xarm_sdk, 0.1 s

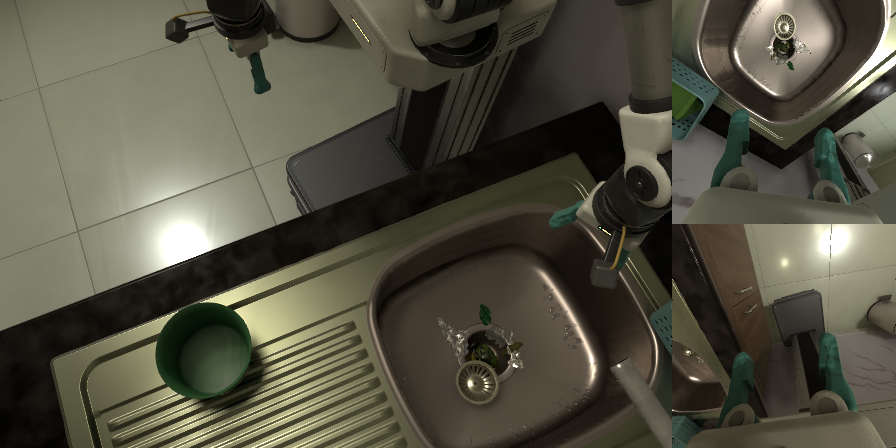R 334 61 1065, 0 0 -100, 0 -100 0, 72. L 81 528 1084, 0 -1 -100, 36 -93 1, 72. Camera 494 602 1780, -19 -33 -92, -87 49 1
right.set_servo_cartesian([334.5, 60.8, 1065.0, 179.9, 0.0, 0.0])
right.set_gripper_position(850)
left.set_servo_cartesian([80.6, 528.1, 1083.9, 179.7, 0.2, 21.0])
left.set_gripper_position(850)

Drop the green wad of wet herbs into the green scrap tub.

right.set_servo_cartesian([334.6, 60.9, 1064.7, 179.9, 0.0, 0.0])
left.set_servo_cartesian([86.4, 528.4, 1062.9, 179.9, -0.2, 31.0])
